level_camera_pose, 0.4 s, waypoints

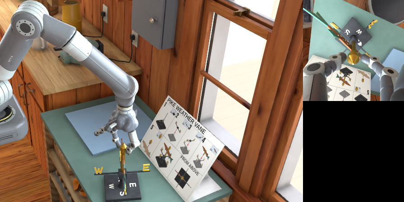R -46 993 1214, 0 100 0, -75 0 66, 33, tips 0 -29 176, 30 124 157, 0 27 178, -30 125 157. Base. Camera 1979, 4 54 84, 100 -7 0
R489748553500600500425500566033t500500500i500500500m500500500r500500500 B500500500

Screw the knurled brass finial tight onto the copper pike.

R489748553500600500410500543012t500505500i500499500m500494500r500499500
